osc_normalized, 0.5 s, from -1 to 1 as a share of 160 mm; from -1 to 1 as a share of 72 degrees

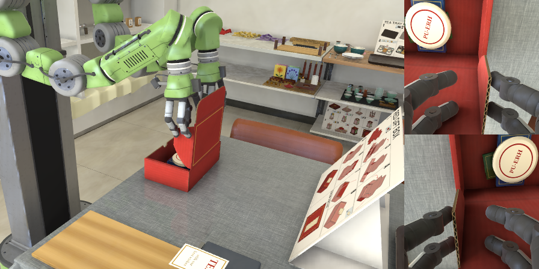R 566 -84 175, 18 0 -98, 4 100 1, 30, tips 18 -24 147, 18 23 146, -18 22 147, -18 -23 146. L 566 83 174, 17 0 -98, -3 100 -1, 30, tips 19 23 147, 18 -23 147, -18 -22 147, -18 22 146. Base. Camera 943 -831 551, -37 83 -42, 90 43 6

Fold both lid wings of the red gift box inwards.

[-0.009, -0.015, -0.017, 0.003, -0.011, -0.010, 0.64, 0.000, -0.010, 0.002, 0.000, -0.045, 0.006, 0.000, -0.066, -0.002, 0.000, 0.001, 0.002, -0.008, 0.018, -0.020, 0.000, -0.011, 0.008, 0.65, -0.006, 0.012, 0.005, 0.000, 0.056, 0.000, 0.000, 0.065, -0.003, 0.000, -0.008, 0.002, 0.000, 0.000, 0.000]
